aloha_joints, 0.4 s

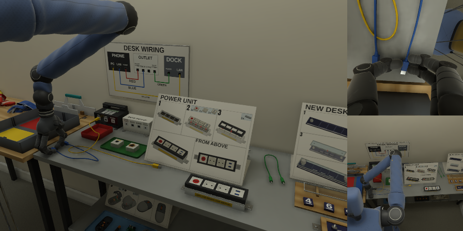R joints 90 6 -124 117 -58 -15 17, 485 74 2, 0 0 -100, -100 -1 0, 9, tips 0 -17 158, 15 15 160, -15 15 160. Torso joints 795. Base. Camera -196 -862 593, 84 39 -38, 42 -91 0
[1.577, 0.097, -2.173, 2.048, -1.020, -0.260, 0.301, 0.06, 0.000, -0.017, 0.158, 0.015, 0.015, 0.160, -0.015, 0.015, 0.160, 0.795, 0.000, 0.000, 0.000]

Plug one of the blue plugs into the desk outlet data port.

[1.582, 0.097, -2.170, 2.053, -1.025, -0.258, 0.306, 0.00, 0.000, -0.012, 0.157, 0.015, 0.012, 0.158, -0.015, 0.012, 0.159, 0.795, 0.000, 0.000, 0.000]
